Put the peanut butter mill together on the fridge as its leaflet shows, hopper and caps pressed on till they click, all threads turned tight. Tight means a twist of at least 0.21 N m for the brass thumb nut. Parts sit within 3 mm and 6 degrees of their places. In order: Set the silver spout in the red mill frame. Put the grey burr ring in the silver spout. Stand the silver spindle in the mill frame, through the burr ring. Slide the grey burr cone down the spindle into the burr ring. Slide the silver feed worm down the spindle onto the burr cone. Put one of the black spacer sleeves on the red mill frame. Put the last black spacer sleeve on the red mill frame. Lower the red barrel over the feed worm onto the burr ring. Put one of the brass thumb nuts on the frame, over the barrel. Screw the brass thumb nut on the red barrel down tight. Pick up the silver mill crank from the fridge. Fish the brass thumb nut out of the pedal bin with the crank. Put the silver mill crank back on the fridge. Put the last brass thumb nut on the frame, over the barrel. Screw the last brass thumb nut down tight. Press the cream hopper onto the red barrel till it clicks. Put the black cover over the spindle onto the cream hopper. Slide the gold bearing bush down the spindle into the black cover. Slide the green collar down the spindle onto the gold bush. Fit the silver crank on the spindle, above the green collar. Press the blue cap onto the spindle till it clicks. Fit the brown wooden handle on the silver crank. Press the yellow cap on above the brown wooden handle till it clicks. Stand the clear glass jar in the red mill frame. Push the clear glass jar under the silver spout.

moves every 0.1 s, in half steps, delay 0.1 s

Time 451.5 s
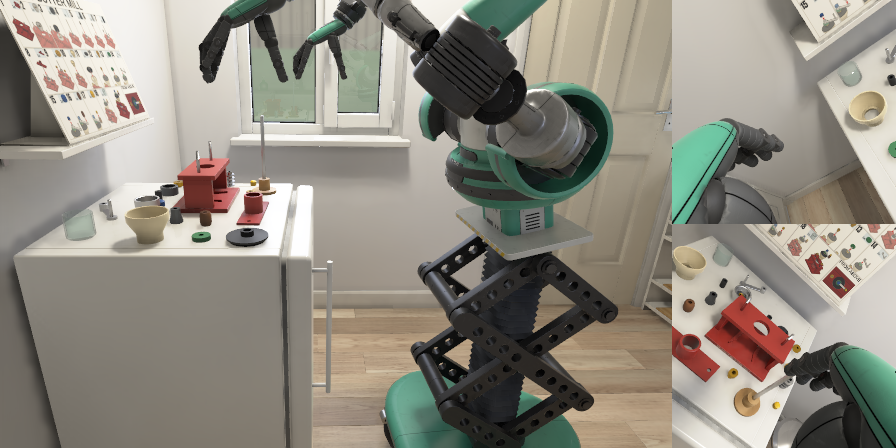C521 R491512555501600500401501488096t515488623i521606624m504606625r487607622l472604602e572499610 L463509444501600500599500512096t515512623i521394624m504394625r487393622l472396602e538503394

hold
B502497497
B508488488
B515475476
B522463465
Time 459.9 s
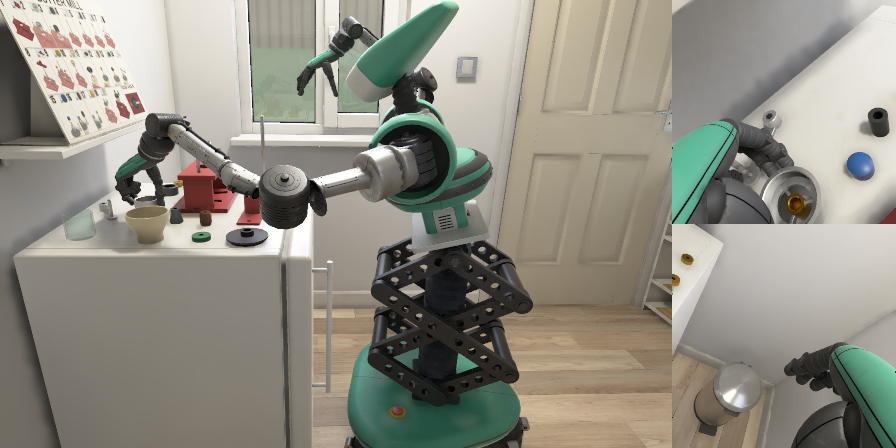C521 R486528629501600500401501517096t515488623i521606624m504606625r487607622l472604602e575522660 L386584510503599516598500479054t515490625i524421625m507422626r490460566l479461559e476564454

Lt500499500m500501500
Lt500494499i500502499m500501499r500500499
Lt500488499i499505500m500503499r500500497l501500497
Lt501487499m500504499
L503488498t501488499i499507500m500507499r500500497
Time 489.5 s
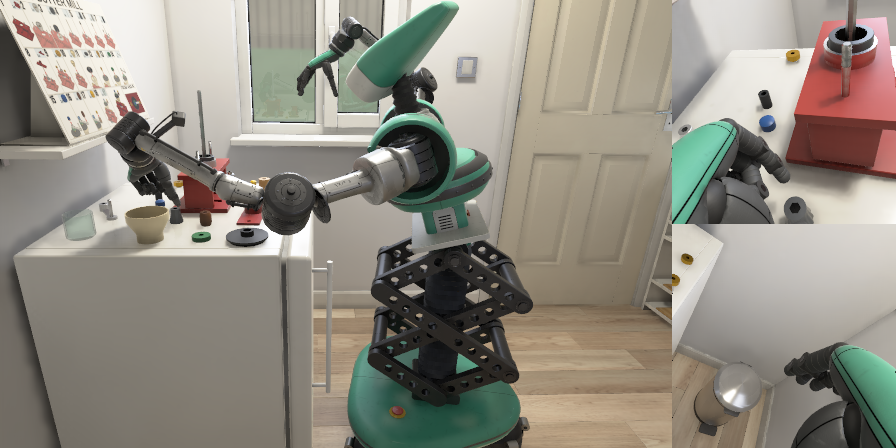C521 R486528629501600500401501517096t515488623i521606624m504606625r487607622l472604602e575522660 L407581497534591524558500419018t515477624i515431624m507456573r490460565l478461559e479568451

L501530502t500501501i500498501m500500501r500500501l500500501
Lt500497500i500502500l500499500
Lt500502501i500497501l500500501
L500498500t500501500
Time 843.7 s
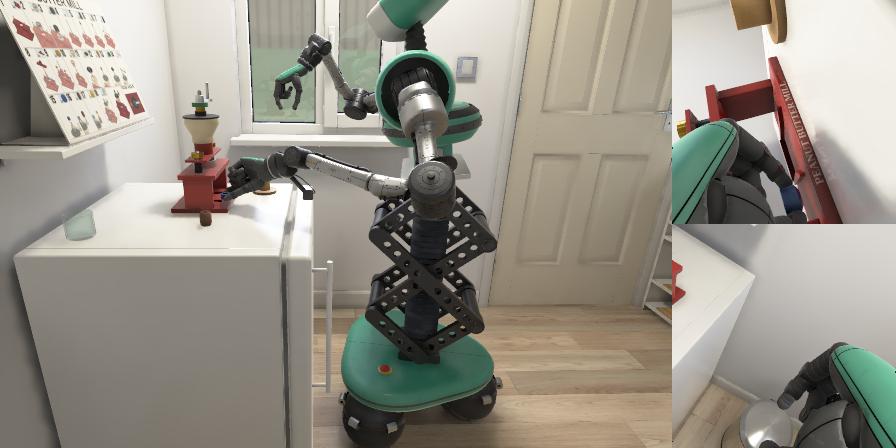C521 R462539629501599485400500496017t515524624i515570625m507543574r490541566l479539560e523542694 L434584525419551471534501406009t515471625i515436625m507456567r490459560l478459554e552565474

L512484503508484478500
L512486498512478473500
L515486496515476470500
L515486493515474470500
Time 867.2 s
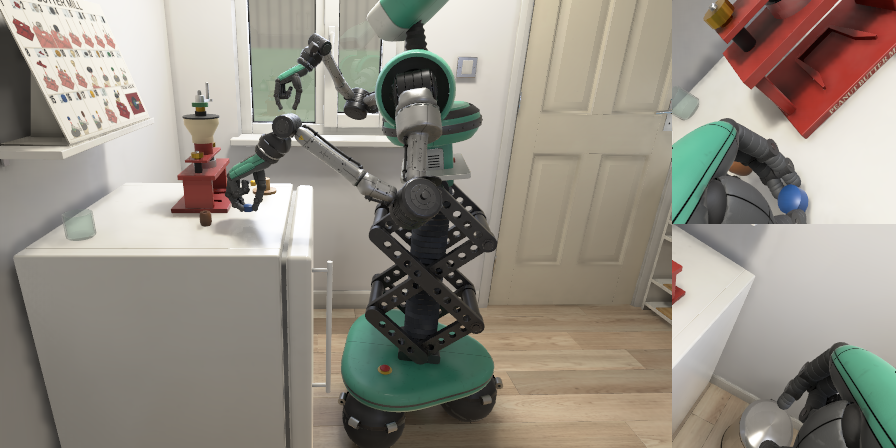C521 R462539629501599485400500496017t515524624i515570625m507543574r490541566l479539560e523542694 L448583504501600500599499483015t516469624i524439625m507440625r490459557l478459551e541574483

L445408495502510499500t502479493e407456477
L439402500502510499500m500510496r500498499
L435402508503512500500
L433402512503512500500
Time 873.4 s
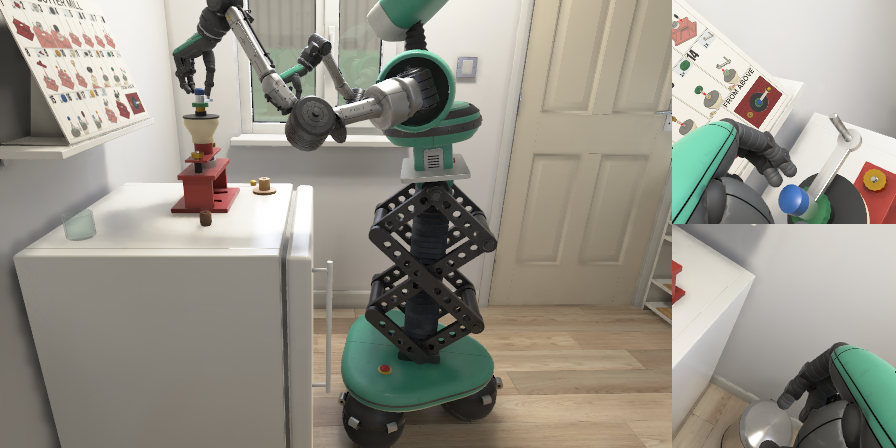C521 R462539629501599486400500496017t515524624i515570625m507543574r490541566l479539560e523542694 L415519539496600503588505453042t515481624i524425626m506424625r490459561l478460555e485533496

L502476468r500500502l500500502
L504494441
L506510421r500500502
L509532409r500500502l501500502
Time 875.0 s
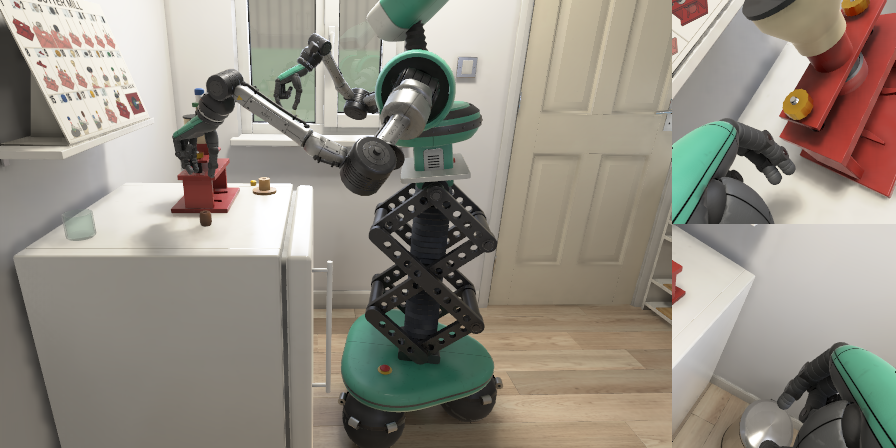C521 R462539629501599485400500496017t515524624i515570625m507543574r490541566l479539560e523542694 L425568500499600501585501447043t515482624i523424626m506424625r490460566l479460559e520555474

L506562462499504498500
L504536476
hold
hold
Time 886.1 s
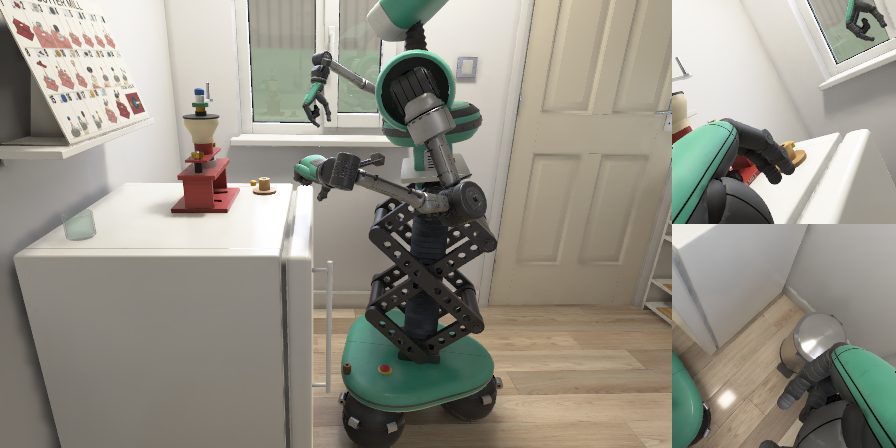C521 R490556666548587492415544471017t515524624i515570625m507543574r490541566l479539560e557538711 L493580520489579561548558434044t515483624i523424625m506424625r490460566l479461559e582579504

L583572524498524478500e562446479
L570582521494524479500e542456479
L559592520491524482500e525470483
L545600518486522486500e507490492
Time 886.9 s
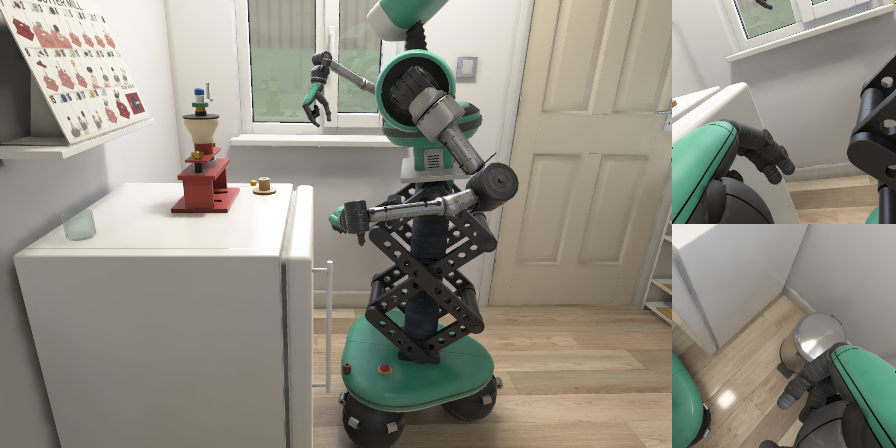C521 R490556666548587492415544471017t515524624i515570625m507543574r490541566l479539560e557537711 L517616527523584549538538416044t515483624i523424625m506424625r490460566l479461559e590571500

L504610518481510502500
L499608521481510505500
L497608522481508508500
L496608524480508511500
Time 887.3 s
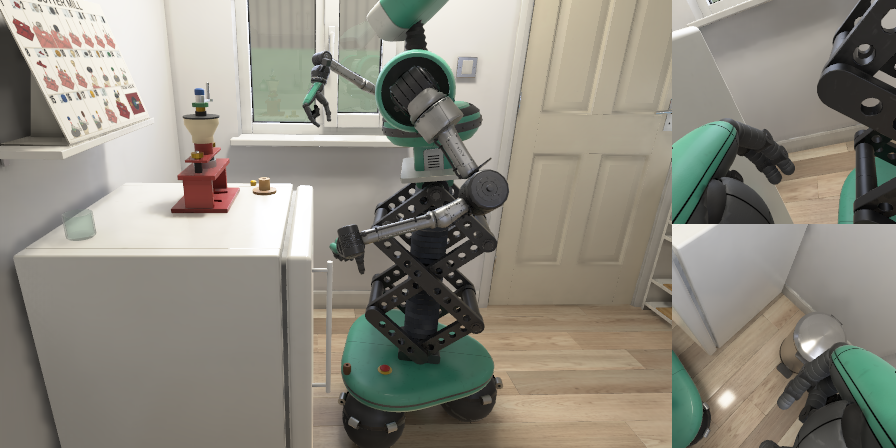C521 R490556666548587492415544471017t515524624i515570625m507543574r490541566l479539560e557537711 L518639531525590536530528409044t515483624i523424625m506424625r490460566l479461559e585575501

L496608527480506511500
L495608529482506512500
L495608532480504513500
L493606533480504516500
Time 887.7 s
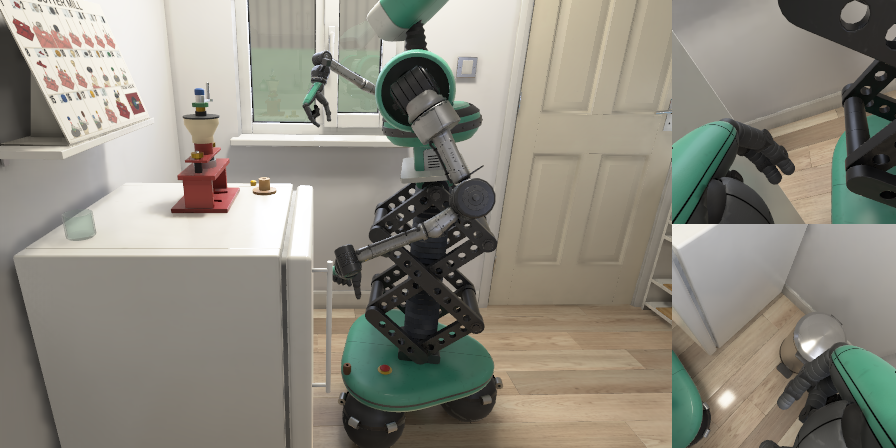C521 R490556666548587492415544471017t515524624i515570625m507543574r490541566l479539560e557537711 L517662536520595523524518405044t515483624i523424625m506424625r490460566l479461559e580580506

L494604538481504518500e473522521
L495604539481504518500e469520519
L498604540481504518500e466520515
L498598542482504519500e465522523
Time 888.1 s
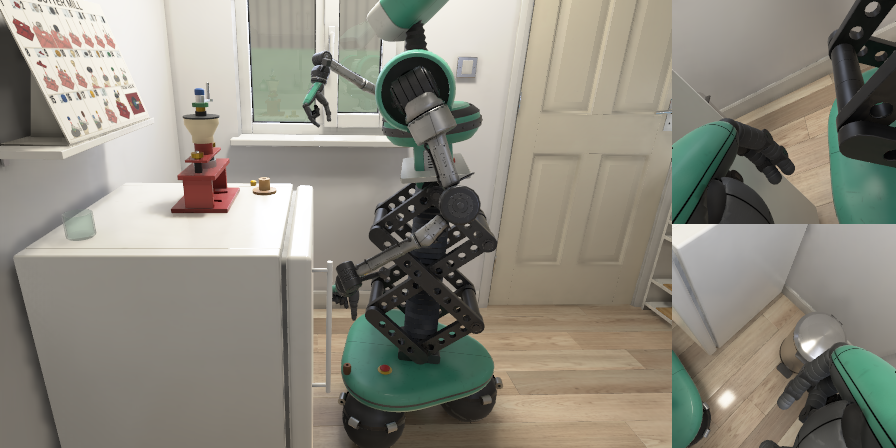C521 R490556666548587492415544471017t515524624i515570625m507543574r490541566l479539560e557537711 L516684543510599510520507402044t515483624i523424625m506424625r490460566l479461559e573585510

L500590538484504518500e462520517
L498556527489502512500e473512511
L500522510
hold
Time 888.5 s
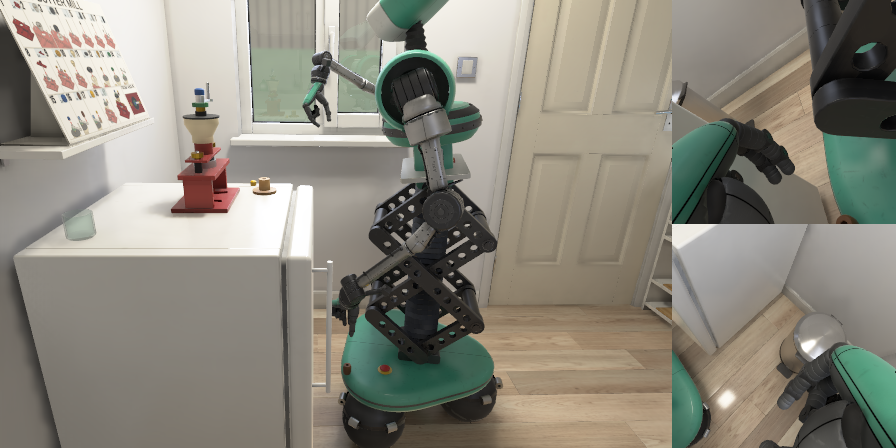C521 R490556666548587492415544471017t515524624i515570625m507543574r490541566l479539560e557538711 L515699549501600500517499401044t515483624i523424625m506424625r490460566l479461559e568588513

hold
hold
R500504500 L502504499
R498518501499500498500e496514501 L503516498e494512489
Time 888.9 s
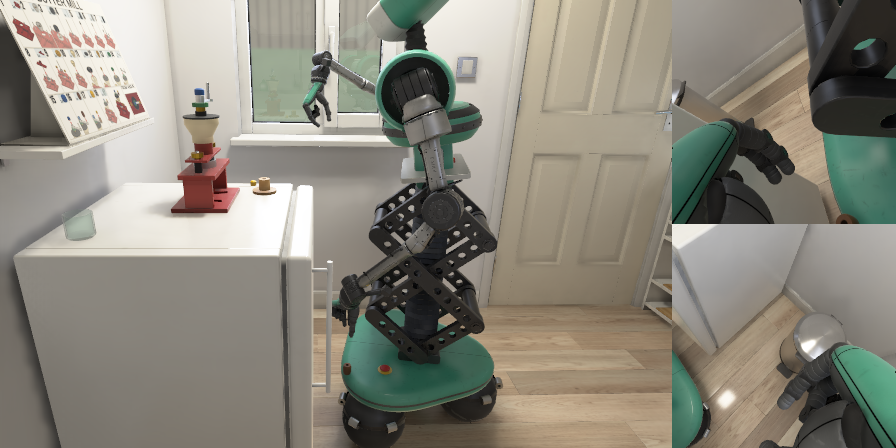C521 R490556666548587492415544471017t515524624i515570625m507543574r490541566l479539560e557538711 L515699549500600500517500401044t515483624i523424625m506424625r490460566l479461559e568588513

R497536500500500497500e494532502 L504534499e492528481
R497552500e494548505 L504550499e488542479
R497558500e501548507 L502558499e483548485
R500554500e503544508 L499554498502500499500e486546488
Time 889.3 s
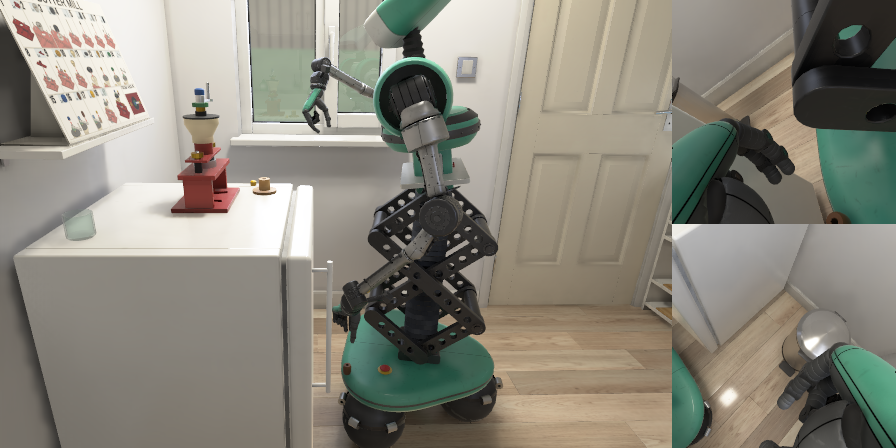C521 R490564666549587492416545471017t515524624i515570625m507543574r490541566l479539560e556545711 L516707549501600500517500402044t515483624i523424625m506424625r490460566l479461559e565595509

R500546500e501542507 L500546500e490544487
R502542499e498540507 L500542500500500500500e493542485
R502540499e501536507 L498542501e492540483
R503534500e501534507 L496536501e494538479
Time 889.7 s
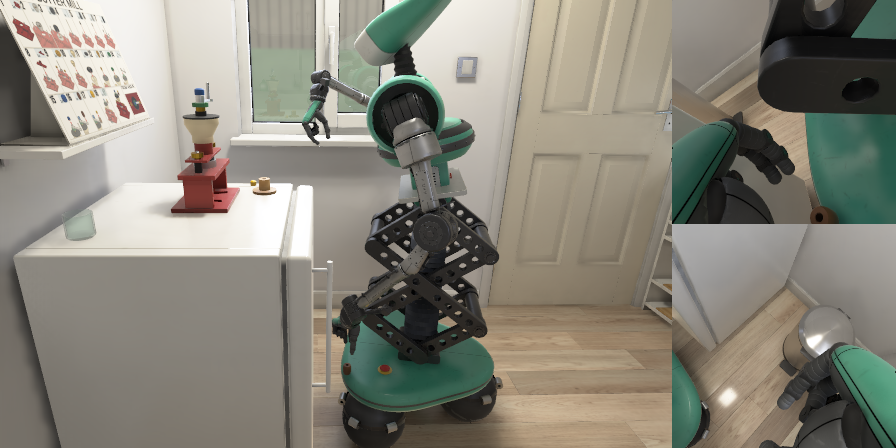C521 R490574666549587492415545471017t515524624i515570625m507543574r490541566l479539560e556553713 L516717548501600500517500401044t515483624i523424625m506424625r490460566l479461559e563603507

R503516500e498528507 L491520502500500503500e499528476
R503502500500500503500 L496504501e499512480
L497498500501500502500
L500498500
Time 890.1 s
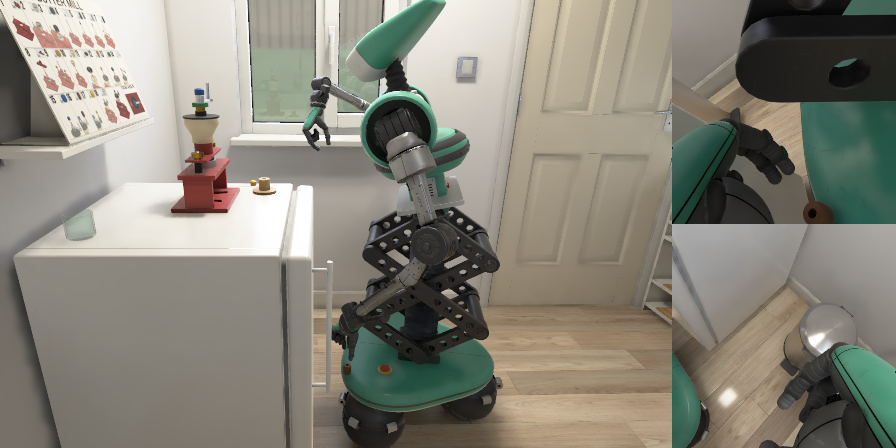C521 R490577666548587492415544471017t515524624i515570625m507543574r490541566l479539560e557556714 L515720549500600499517499401044t515483624i523424625m506424625r490460566l479461559e563607503

hold
hold
L499520498t500498500i500502500m500502500
L498536497t500495499i500501500
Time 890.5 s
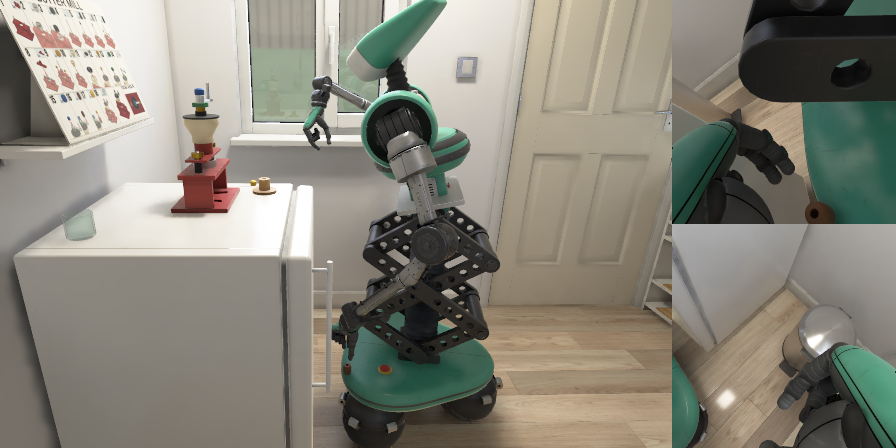C521 R490577666548587492415544471017t515524624i515570625m507543574r490541566l479539560e557556714 L515720549500600500517500401044t515483624i523424625m506424625r490460566l479461559e562607504

L496546495t500498500
L496544495t500497500m500501500
L499538498t500501500i500501500m500499500
L500532500t500501500m500499500
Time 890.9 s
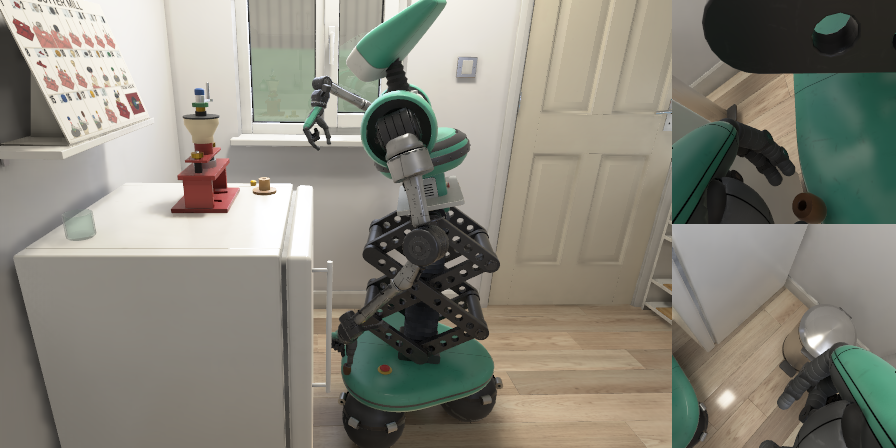C521 R490577666548587492415544471017t515524624i515570625m507543574r490541566l479539560e557556714 L514729548500600500517500401039t515479624i523425625m506426625r490460566l479461559e556611510

R500500500 L499530498
L499530498
Lm500501500
hold
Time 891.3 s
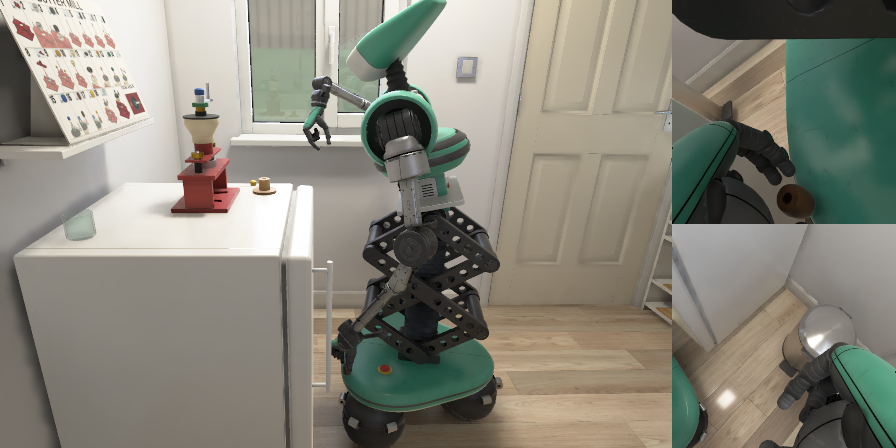C521 R490577666548587492415544471017t515524624i515570625m507543574r490541566l479539560e557556714 L514735548500600500517500401040t515480624i523426625m506425625r490460566l479461559e552614514

L500500500
hold
hold
Lt500496500i501504500m500505500
hold
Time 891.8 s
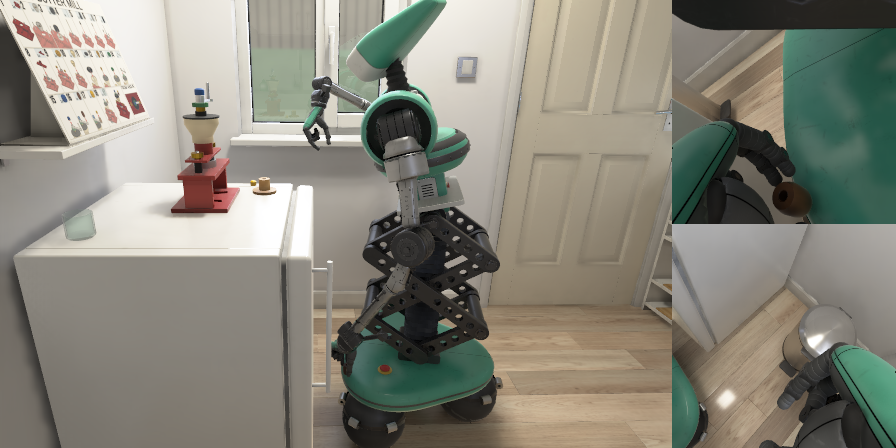C521 R490577666548587492415544471017t515524624i515570625m507543574r490541566l479539560e557556714 L514735548500600500517500401038t515480624i523427625m506427625r490460566l479461559e552614514

Lt500496500m500505500
Lt500496500i500504500m500505500
Lm500505500
Lt500496500i500504500m500505500
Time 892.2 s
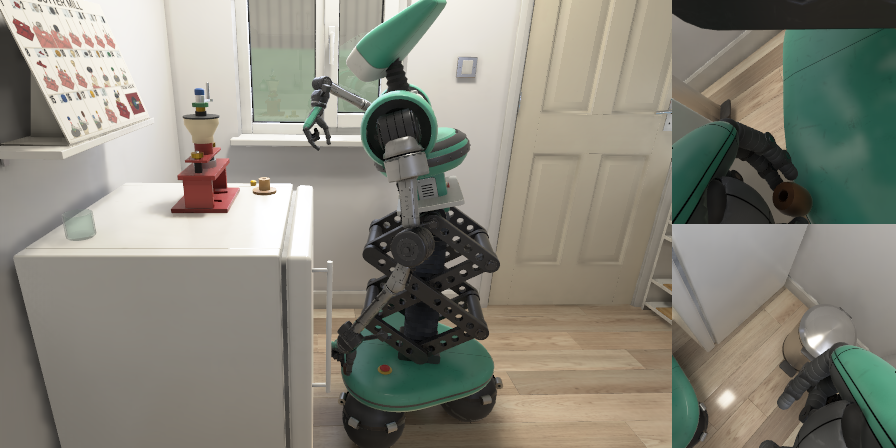C521 R490577666548587492415544471017t515524624i515570625m507543574r490541566l479539560e557556714 L514735548500600500517500401026t515474624i524432625m506435625r490460566l479461559e552614514

Lt500496500i500504500m500505500
Lt500496500i500504500m500505500
Lt500501500i500504500m500501500
Li500504500m500500499
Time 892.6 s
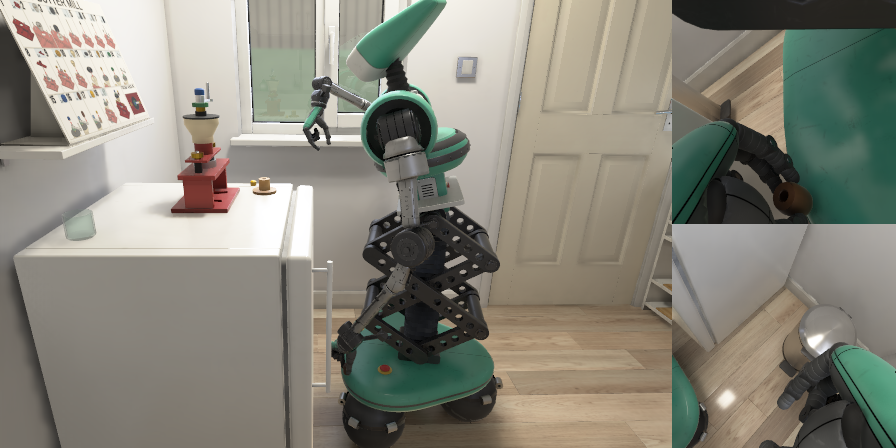C521 R490577666548587492415544471017t515524624i515570625m507543574r490541566l479539560e557556714 L514735548500600500517500401022t515473625i524436625m506437626r490460566l479461559e552614514

Lt500496499i499500500m500503499
Lt501488497i499501499m500506498r500499498l500500499
Lr500500497l501500497
Lt501488498i499503499
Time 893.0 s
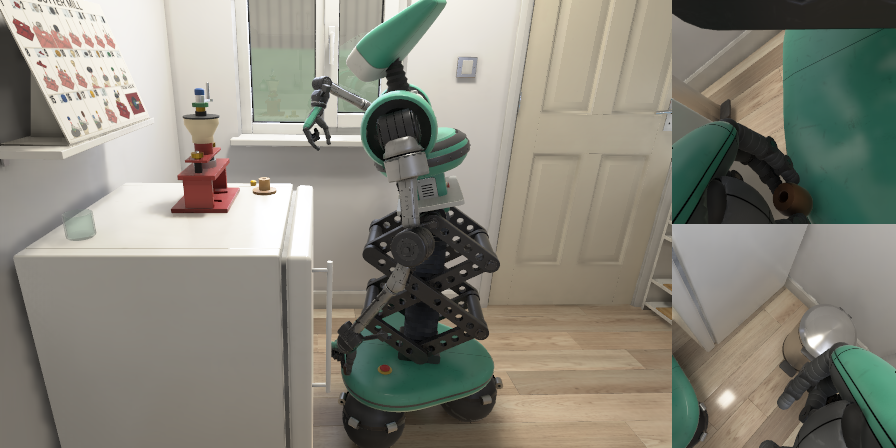C521 R490577666548587492415544471017t515524624i515570625m507543574r490541566l479539560e557556714 L514735548500600500517500401020t516472624i524436625m506438626r490460564l479461558e552614514

L500496500t500489498i499505499m500506498r500500497
L501490502m500507497r500500497l501499498
L502484499t500489497l501500498
L502478499r500500497l500500498
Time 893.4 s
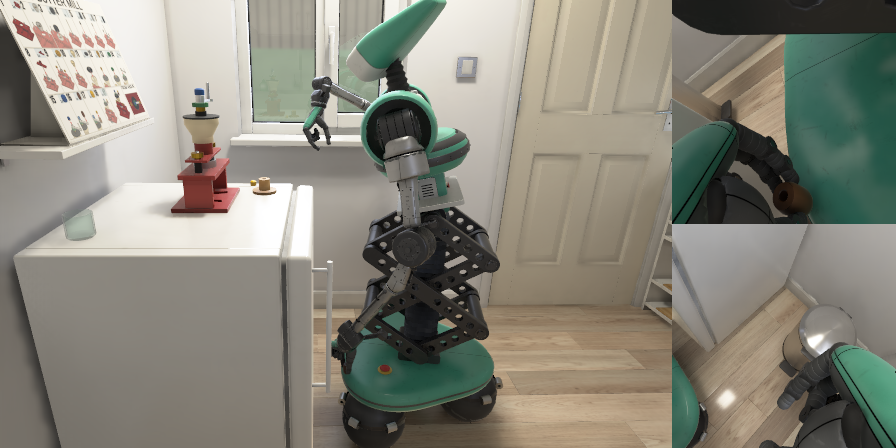C521 R490577666548587492415544471017t515524624i515570625m507543574r490541566l479539560e557556714 L514734548500600500517500401020t515472624i523436625m507438625r490460561l479460555e553613513

L500472500l500500498
L500470500
L500476500r500499497l500499498
L502488499
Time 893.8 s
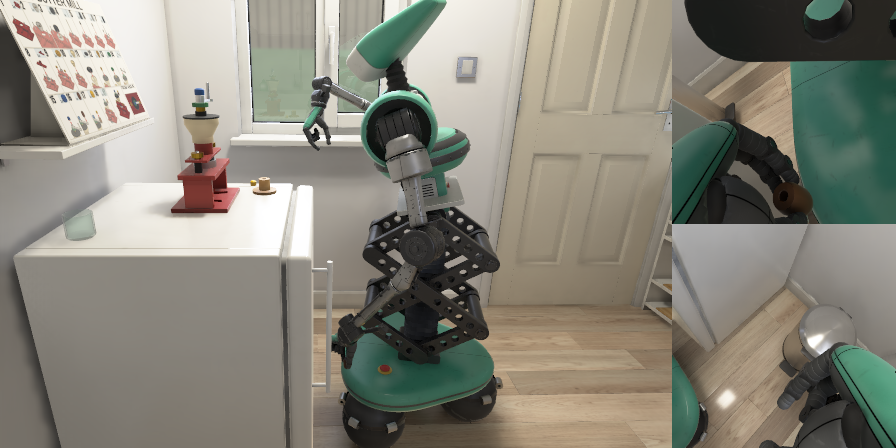C521 R490577666548587492415544471017t515524624i515570625m507543574r490541566l479539560e557556714 L514728548500600500517500401020t515472624i523436625m507438625r490460559l479460553e557611509

hold
Li500504499r499499499l500499499
hold
R500498500 L498498501
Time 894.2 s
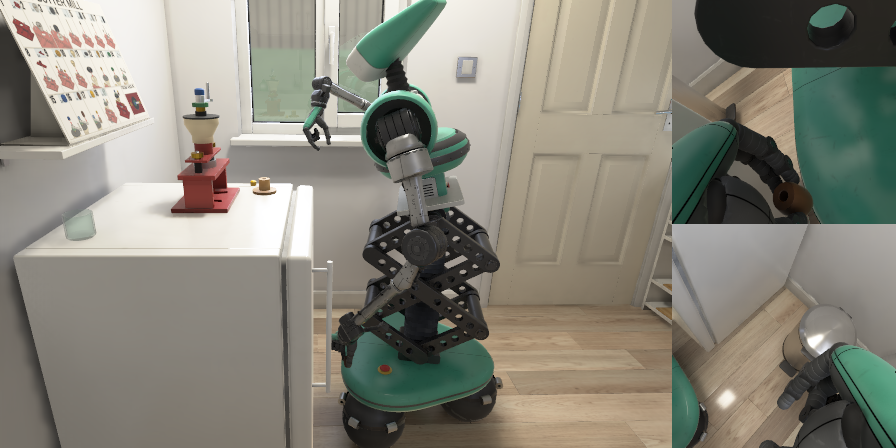C521 R490577666548587492415544471017t515524624i515570625m507543574r490541566l479539560e557556714 L514728548500600500517500401020t515472624i524436625m507438625r490459557l478459552e558610508

R502488499e497494500 L496488501m499507497r500498499l500499499e502490499
R502470499e499480496 L496472501e502476503
R503452500e501464494 L494456499500500503500e505460503
R503442500501500502500e497460492 L497444500e508450501
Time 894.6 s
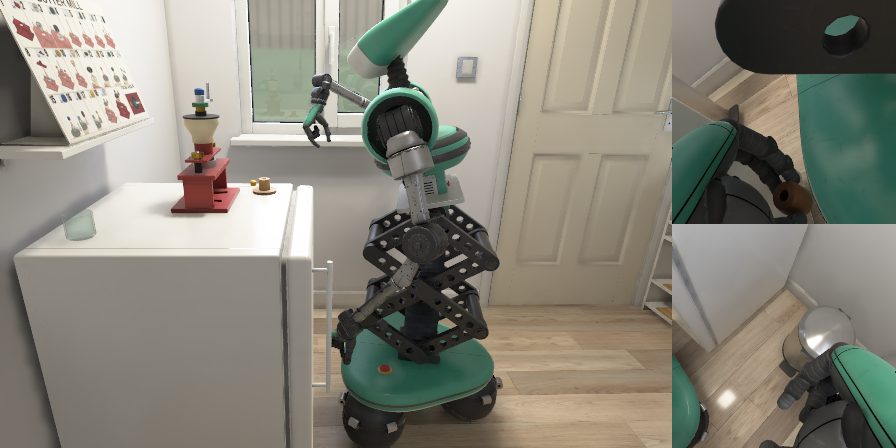C521 R490572666548587492415544471017t515524624i515570625m507543574r490541566l479539560e556552713 L513723548499600500517500401019t515471624i524436625m506439625r490457556l478458551e558606508

R502444499e495462491 L500444500e510450500
R499452498e498462491 L500450500e505454506
R498456501e499460493 L503456500e503456508
R498458501e502462493 L503458500i499505498e502456509
